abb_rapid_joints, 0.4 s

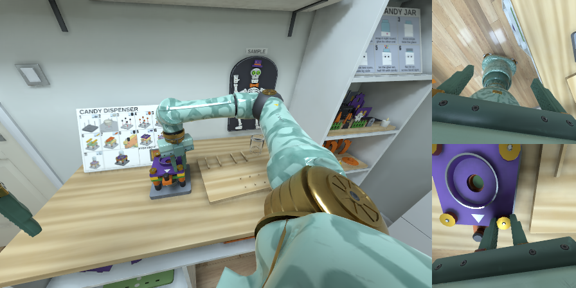R joints 125 67 -114 106 131 -103 100, 472 -367 121, -1 1 -100, -52 -85 0, 23. L joints 140 15 -100 98 161 -105 111, 412 18 285, 0 0 -100, 0 -100 0, 110. Torso joints 263. Base. Head -60 32. Camera 143 -77 480, 43 -73 -53, -86 -51 0
T_ROB_R: MoveAbsJ [124.5,66.9,-114.5,106.0,131.0,-103.1,100.4], vmax, fine, tool0;
T_ROB_R: g_MoveTo 23.5;
T_ROB_L: MoveAbsJ [140.3,15.1,-100.4,97.9,160.6,-104.6,111.0], vmax, fine, tool0;
T_ROB_L: g_MoveTo 110.0;
Set_torso [262.9];
Set_base [0.0,0.0,0.0];
Set_head [-59.5,31.8];

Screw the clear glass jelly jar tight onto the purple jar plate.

T_ROB_R: MoveAbsJ [126.7,66.8,-116.6,106.1,131.5,-102.6,100.2], vmax, fine, tool0;
T_ROB_R: g_MoveTo 38.5;
T_ROB_L: MoveAbsJ [140.5,15.1,-100.4,97.9,160.8,-104.7,110.9], vmax, fine, tool0;
Set_base [0.1,0.1,0.0];
